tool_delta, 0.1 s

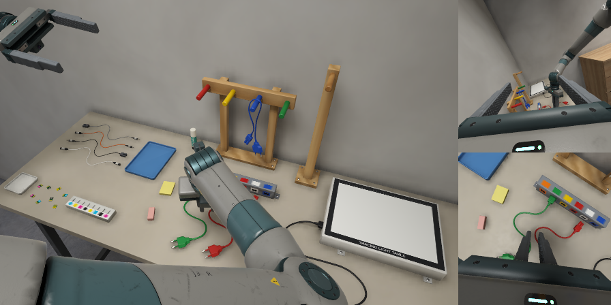R -59 720 563, -3 94 33, 100 1 7, 20. L -345 308 692, 93 7 -35, -36 26 -90, 128. Camera 1571, 0 67 74, 100 0 0

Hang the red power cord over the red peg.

R500501504 L500500500
